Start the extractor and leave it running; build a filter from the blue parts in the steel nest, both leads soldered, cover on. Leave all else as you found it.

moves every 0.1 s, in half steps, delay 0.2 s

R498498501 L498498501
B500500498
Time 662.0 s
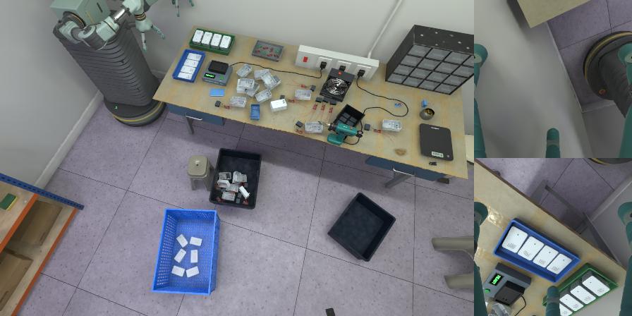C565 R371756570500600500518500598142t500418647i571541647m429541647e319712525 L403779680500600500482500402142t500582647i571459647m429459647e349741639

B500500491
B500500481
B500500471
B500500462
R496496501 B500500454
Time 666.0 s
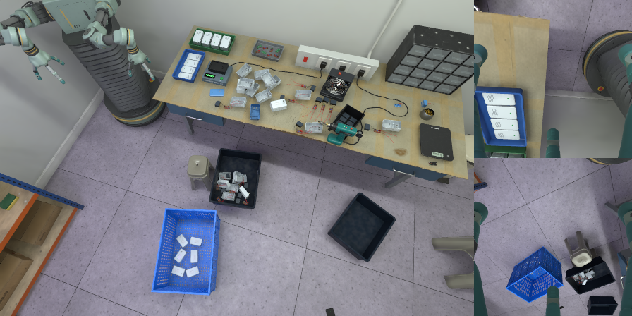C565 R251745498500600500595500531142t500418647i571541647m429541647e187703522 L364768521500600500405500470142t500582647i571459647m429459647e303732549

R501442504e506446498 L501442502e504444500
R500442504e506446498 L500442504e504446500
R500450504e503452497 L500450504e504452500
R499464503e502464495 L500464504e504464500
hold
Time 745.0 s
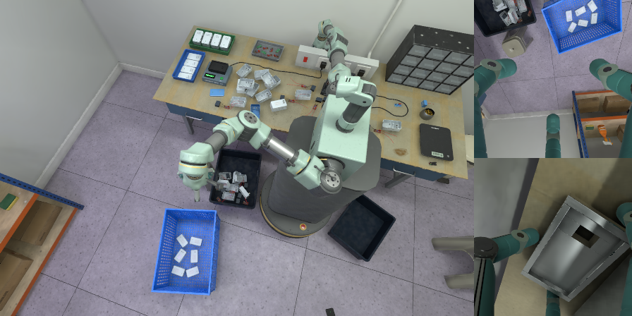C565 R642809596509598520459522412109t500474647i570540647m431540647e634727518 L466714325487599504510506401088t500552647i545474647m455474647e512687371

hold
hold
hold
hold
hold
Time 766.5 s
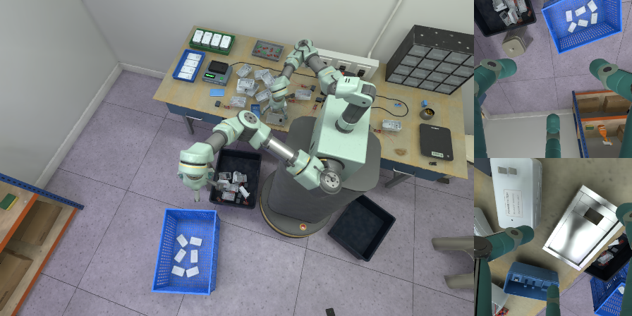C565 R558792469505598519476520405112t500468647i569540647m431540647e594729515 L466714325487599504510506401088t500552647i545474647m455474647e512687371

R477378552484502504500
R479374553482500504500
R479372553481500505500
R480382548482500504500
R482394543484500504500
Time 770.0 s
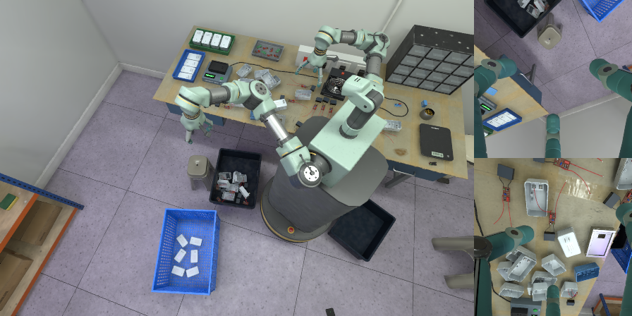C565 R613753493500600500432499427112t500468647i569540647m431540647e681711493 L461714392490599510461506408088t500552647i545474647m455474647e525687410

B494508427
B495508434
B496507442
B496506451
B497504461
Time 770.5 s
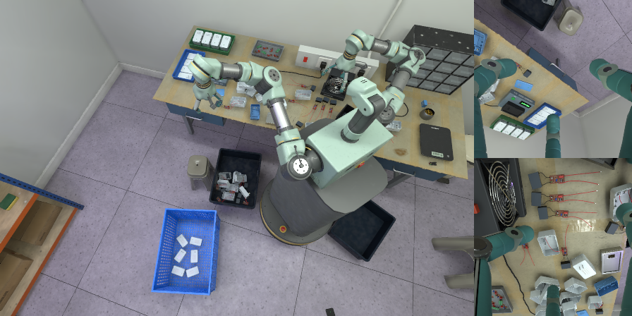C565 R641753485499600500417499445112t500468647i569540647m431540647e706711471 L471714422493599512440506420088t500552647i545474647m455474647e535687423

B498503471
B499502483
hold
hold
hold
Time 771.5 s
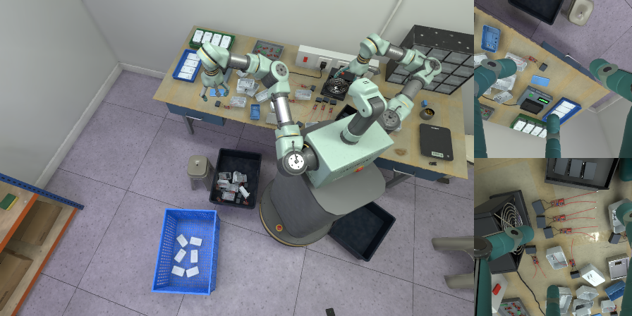C565 R654753479500600500411500454112t500468647i569540647m431540647e718711456 L478714435494599513432506427088t500552647i545474647m455474647e543687430

hold
hold
hold
R486500497500492500500t500473500i482490500m518490500 L494508489501496502500
R468504495502482499500 L486518480501492502500
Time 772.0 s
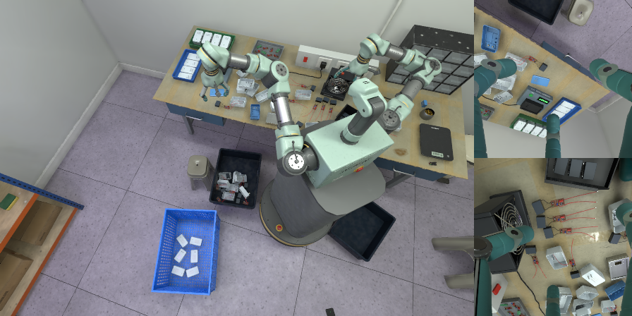C565 R654753479500600500411500454112t500468647i569540647m431540647e718711456 L478714435494599513432506427088t500552647i545474647m455474647e543687430

R438512494504464499500 L471538464502484506500
R412520493506448498500 L458554450505478507500
R381528491506430498500 L445574433505472509500
R362532490507418497500 L436586421506466511500
R348536489507412497500 L432594415507462512500
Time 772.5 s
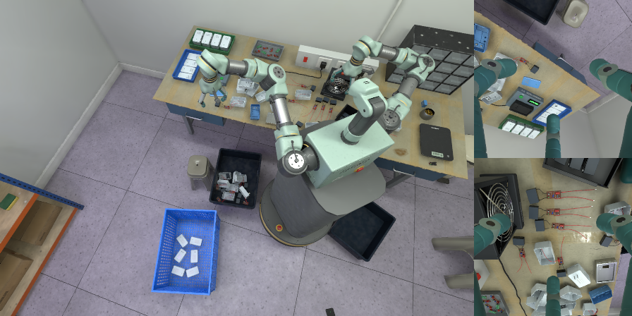C565 R644755479500600502422501437102t500441647i551530647m449530647e712711461 L473721430490599514438505421088t500552647i545474647m455474647e541692432

R346536488507408497500 L429596414509460514500
R343536486507408495500 L430596411509462514500
R344536488509406495500 L431596413511462513500
R344536488508406493500 L437590417511464511500
R344538488508406493500 L443580428508468510500
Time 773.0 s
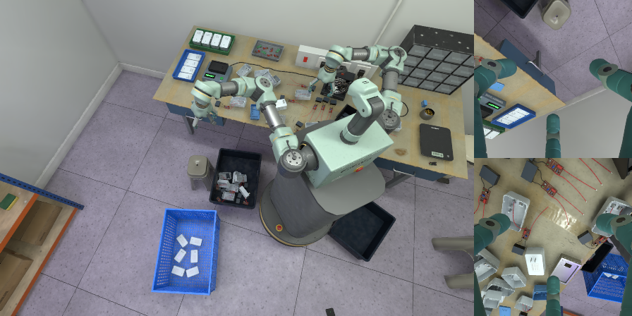C565 R614763477501600506472506404102t500441647i551530647m449530647e687712475 L459739414479596516460506409088t500552647i545474647m455474647e530710432

R344538488507408491500 L457560443507476508500
R344538488509408490500 L470542460505482507500
R346536489508408488500 L485522476
R346536489508406488500 L493510488
R346536489507408489500
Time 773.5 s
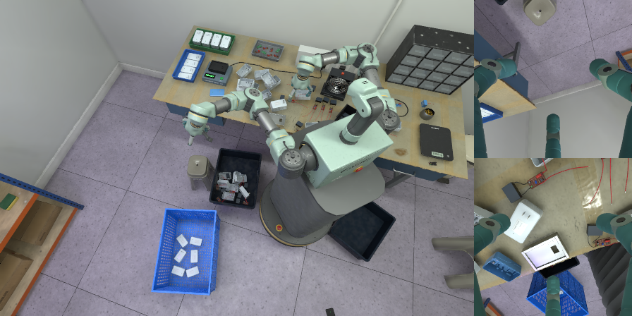C565 R580771476502599512542510410102t500441647i551530647m449530647e648711480 L449754402470594516477509403088t500552647i545474647m455474647e520724428

R346538489506408487500
R348540489508408486500
R353542491507408485500
R369542492508414486500
R388542493506426487500
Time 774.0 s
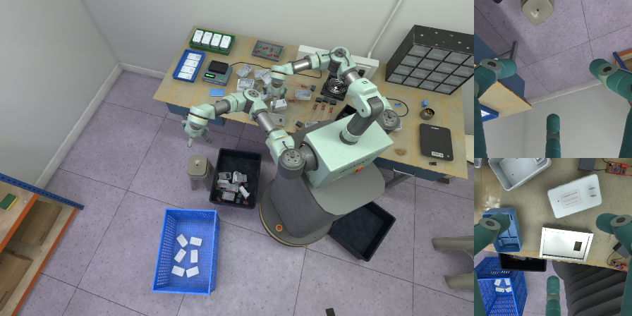C565 R552779475502598517585507448102t500441647i551530647m449530647e623710474 L448754401470594516478509403088t500552647i545474647m455474647e520725428

R419538494505442490500
R447532496503458492500
R473520497
hold
R499500498501496502500
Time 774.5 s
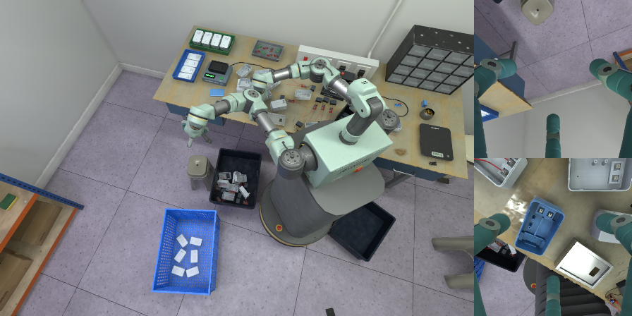C565 R532787474503598521600499491102t500441647i551530647m449530647e600715461 L448754401470594516478509403088t500552647i545474647m455474647e520725428

hold
hold
hold
hold
R504498499
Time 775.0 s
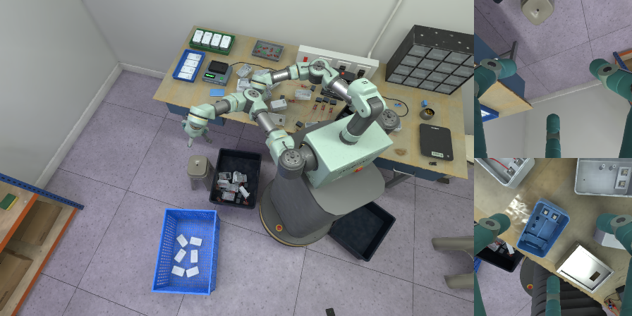C565 R531788474502598522600500493102t500441647i551530647m449530647e600715461 L448754401470594516478509403088t500552647i545474647m455474647e520725428

R506498500 L506494498
hold
R507498502 L506492498
hold
hold
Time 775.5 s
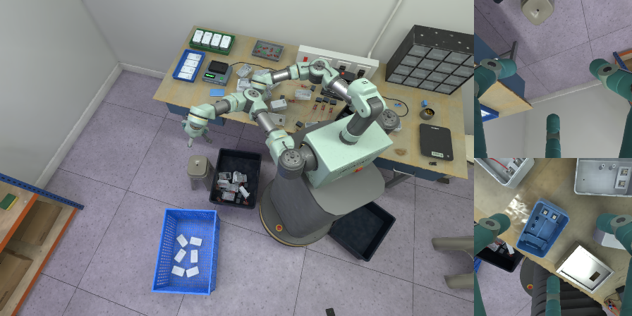C565 R532788474501598522600500493102t500441647i551530647m449530647e600715462 L448754401470594516478509403088t500552647i545474647m455474647e520725428

hold
hold
hold
hold
hold
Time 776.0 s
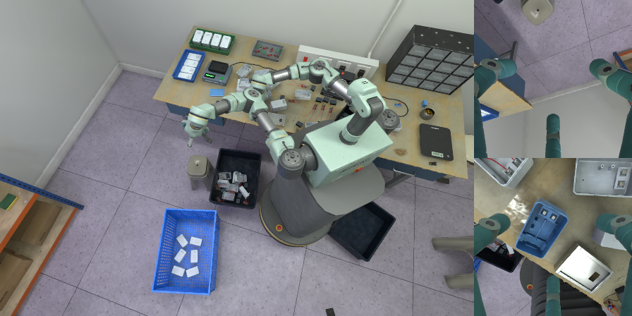C565 R532788474502598522600500493102t500441647i551530647m449530647e600715462 L448754401470594516478509403088t500552647i545474647m455474647e520724428

hold
hold
hold
hold
hold
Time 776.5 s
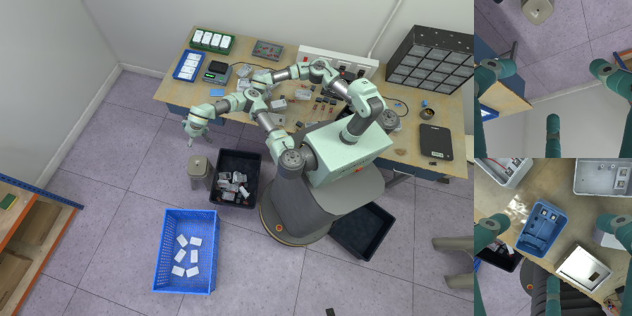C565 R532788474502598522600500493102t500441647i551530647m449530647e600715462 L448754401470594516478509403088t500552647i545474647m455474647e520724428

hold
hold
hold
hold
hold
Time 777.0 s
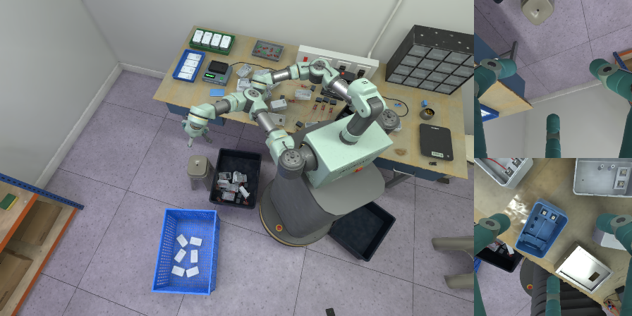C565 R532788474502598522600500493102t500441647i551530647m449530647e600715462 L448754401470594516478509403088t500552647i545474647m455474647e520724428

hold
hold
R504506494
R504518488
R506540481
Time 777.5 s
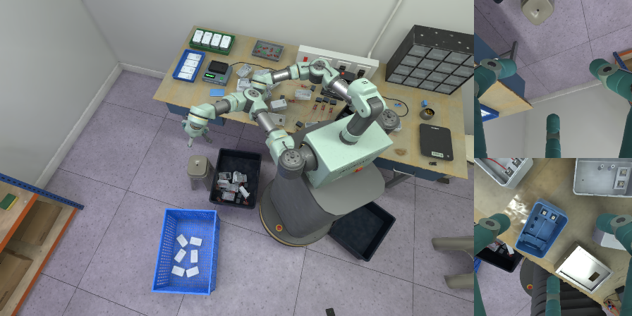C565 R532788474501598522600500493102t500441647i551530647m449530647e600715462 L448754401470594516478509403088t500552647i545474647m455474647e520724428

R504556477500498500500
R505564479
R504562483
R505554492
R504544499
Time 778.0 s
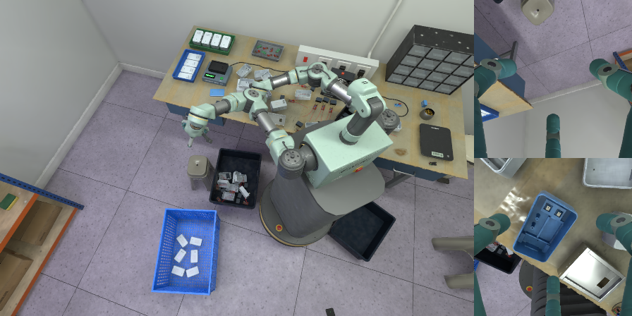C565 R532798470502598521600500493102t500441647i551530647m449530647e600722461 L448754401470594516478509403088t500552647i545474647m455474647e520724428

R503534503
R503522503
R503512501
hold
hold
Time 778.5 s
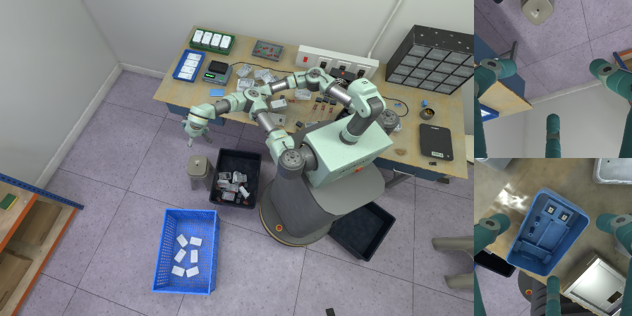C565 R532806471502598521600500493102t500441647i551530647m449530647e599727460 L448754401470594516478509403088t500552647i545474647m455474647e520724428

hold
hold
hold
hold
hold
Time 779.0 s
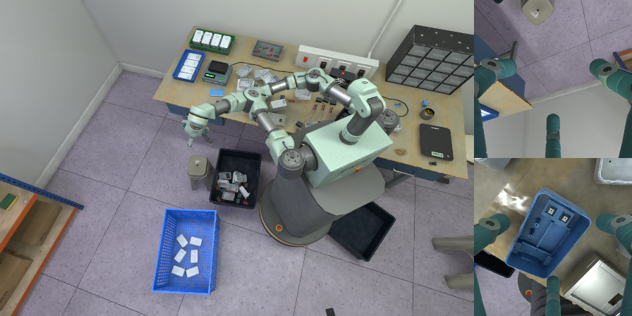C565 R532806471501598522600500493102t500441647i551530647m449530647e599727460 L448754401470594516478509403088t500552647i545474647m455474647e520724428

hold
hold
hold
hold
hold
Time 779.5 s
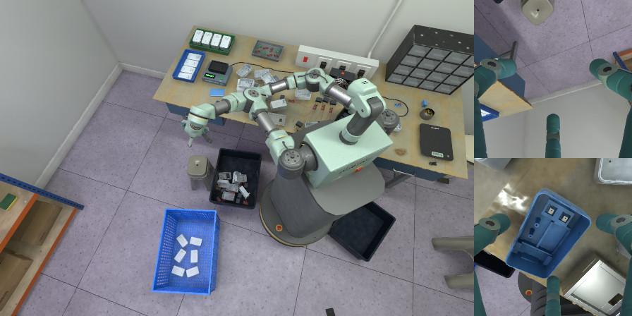C565 R532806471501598522600500493102t500441647i551530647m449530647e599727460 L448754401470594516478509403088t500552647i545474647m455474647e520724428

Ri497498500m503498500
Rt500508500i490494500m510494500
Rt500509500
Rt500509500i490494500m510494500
Rt500506500i496498500m504497500
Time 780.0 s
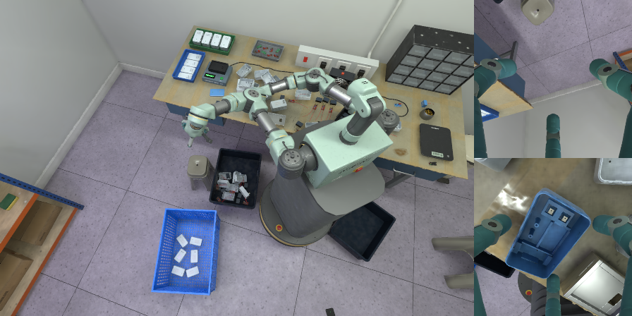C565 R532806471501598522600500493091t500445647i546527647m454527647e599727460 L448754401470594516478509403088t500552647i545474647m455474647e520724428

Rt500505500i496498500m504497500
Rt500504500i496498500m504498500
Rt500501500i498498500m502499500
Rt500505499i493495498m507496498
Rt500510498i488492497m512492497
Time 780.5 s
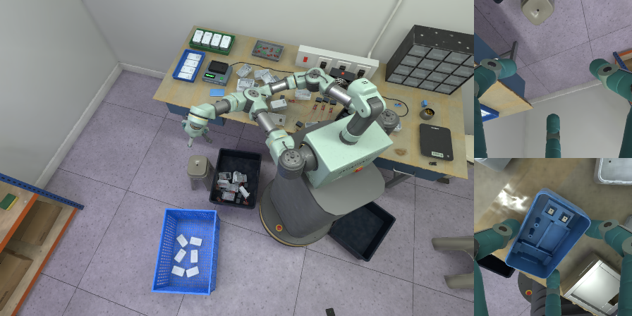C565 R532806471501598522600500493076t500453647i539523647m461523647e599727460 L448754401470594516478509403088t500552647i545474647m455474647e520724428

Rt500512498i487492497m513491497
Rt500515498i487490497m511491498
Rt500516498i491490498m508491498
Rt500514498i494491498
Rt500513498i495491498m505491498
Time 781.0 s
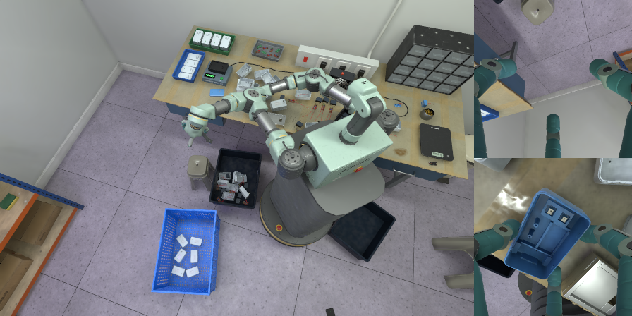C565 R532806471501598522600500493065t500454647i531521646m468521646e599727460 L448754401470594516478509403088t500552647i545474647m455474647e520724428

Rt500512498i497491499m504491499
Rt500511498i498491499m502491499
Ri499491499
Rm502491499
Rt500514498i496490498m504490498
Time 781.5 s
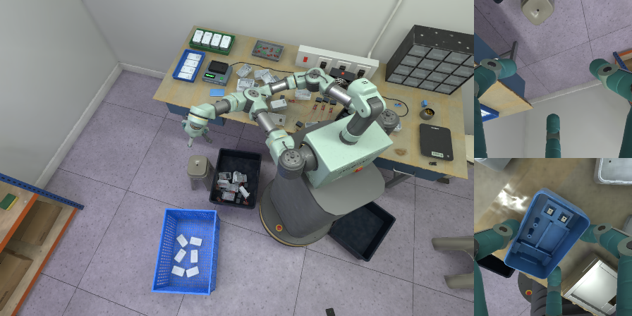C565 R532806471501598521600500493066t500453647i532520646m468520646e599727460 L448754401470594516478509403088t500552647i545474647m455474647e520724428

Rt500515498m504489498
R504496499i495489498
R504490499i490493497m511493497
R504484499
R504470499500502500500m510493497
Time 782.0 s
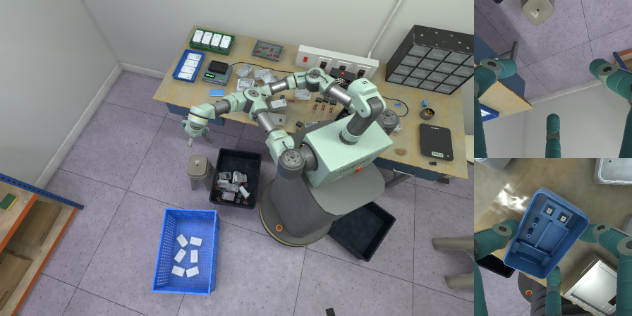C565 R532806471501598521600500493066t500452647i532520646m468519646e599727460 L448754401470594516478509403088t500552647i545474647m455474647e520724428

R504456499500506500500t500513498i493492498m505493498
R504436499497518503500t500510499i497493499m501494499
R504418500497532508500t500508499i500494500m499495500e511464511
R509404501493552511500t500507499i501495500m498496500
R516398503492568514500i502495500m498496500
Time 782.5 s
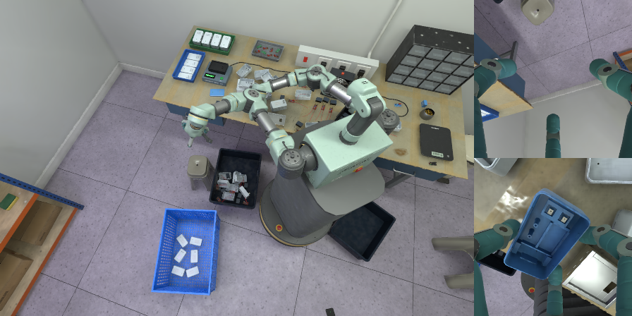C565 R533797471502598521599501486064t500453647i530521646m470521646e600721461 L448754401470594516478509403088t500552647i545474647m455474647e520724428

R529400504490582514500t500508499i501494500m499495500
R543406507490592514500t500509499i499493499m501494499
R564424510490596514500t500511499i497493499m502493499
R580440515490596512500t500510499
R596462517490596512500i498493499m501494500
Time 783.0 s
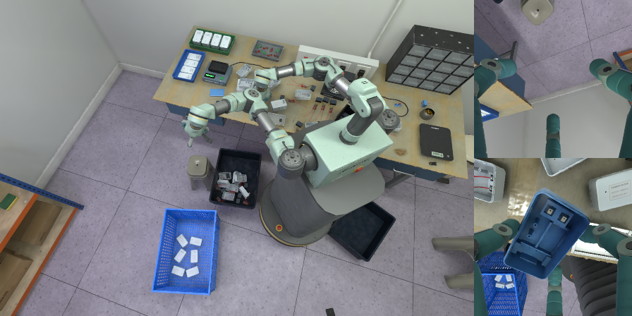C565 R538779472501599514577508436065t500453647i531521646m470520646e608712467 L448754401470594516478509403088t500552647i545474647m455474647e520724428

R603478519489598511500i499493499m500494500
R603496519488598509500
R598512516488598507500
R581526512489590504500t500509499i501494499m499495499e575558523
R563534508490580502500e559562514
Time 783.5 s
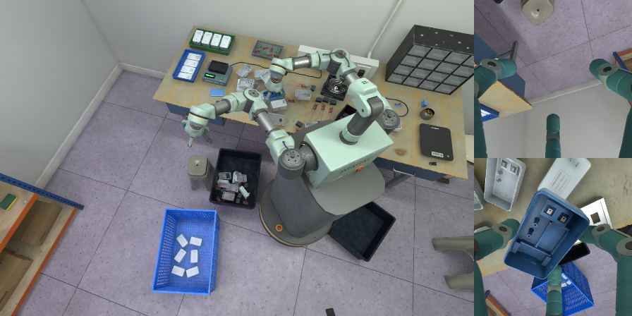C565 R557775475500600506520505402065t500452647i531520646m470520646e627715476 L448754401470594516478509403088t500552647i545474647m455474647e520724428

R540536504492564501500m498495500e534552506
R523534504494546500500t500510498i499493499m500494499
R511522500498528501500t500513498i497491499m502492499
Rm503492498
hold
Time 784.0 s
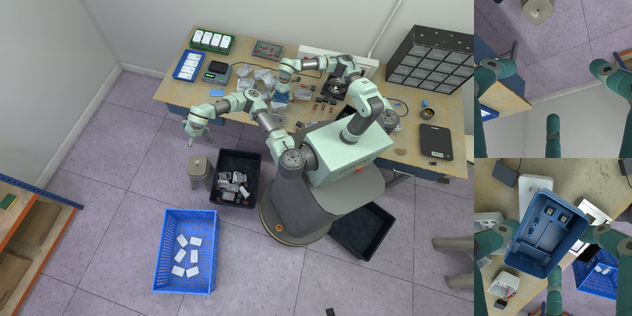C565 R565782477500600500477500403065t500452647i531520646m470520646e636724478 L448754401470594516478509403088t500552647i545474647m455474647e520724428

Rt500512499m501493499
Ri499492499
Rt500511499m500493500
hold
Rt500512498
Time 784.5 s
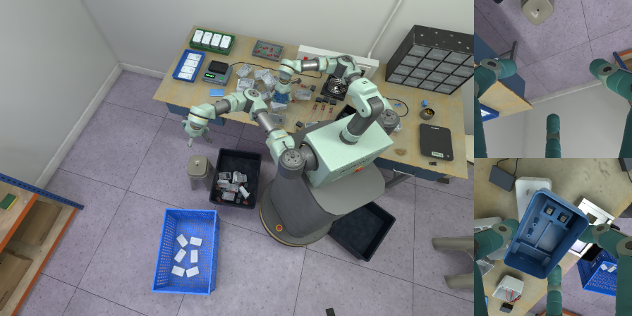C565 R565782477500600500475500403064t500452647i531520646m470520646e636725478 L448754401470594516478509403088t500552647i545474647m455474647e520724428

Rm500493499
hold
hold
Rt500511498i500493499m499494499
hold
